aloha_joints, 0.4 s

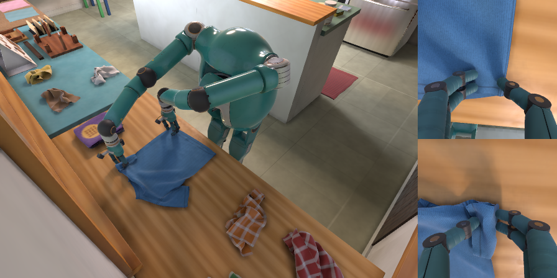R joints 78 19 -63 30 -106 77 -71, 613 -143 799, 2 2 -100, 9 -100 -1, 24, tips 0 -21 143, 12 20 145, -12 20 145. L joints 98 1 -100 82 -90 62 15, 306 -151 798, 1 0 -100, 8 -100 0, 30, tips 0 24 146, 12 -23 147, -12 -23 146. Torso joints 487. Base. Camera 806 660 1761, -46 -48 -74, -72 70 0
[1.719, 0.025, -1.754, 1.428, -1.569, 1.091, 0.257, 0.24, 0.000, 0.024, 0.146, 0.012, -0.023, 0.147, -0.012, -0.023, 0.146, 1.358, 0.334, -1.103, 0.517, -1.843, 1.346, -1.243, 0.19, 0.000, -0.021, 0.143, 0.012, 0.020, 0.145, -0.012, 0.020, 0.145, 0.487, 0.000, 0.000, 0.000]

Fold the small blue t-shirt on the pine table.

[1.717, 0.026, -1.758, 1.428, -1.573, 1.087, 0.258, 0.12, 0.000, 0.013, 0.142, 0.012, -0.016, 0.144, -0.012, -0.016, 0.144, 1.360, 0.326, -1.106, 0.503, -1.845, 1.343, -1.246, 0.19, 0.000, -0.022, 0.145, 0.012, 0.021, 0.146, -0.012, 0.021, 0.146, 0.486, 0.000, 0.000, 0.000]
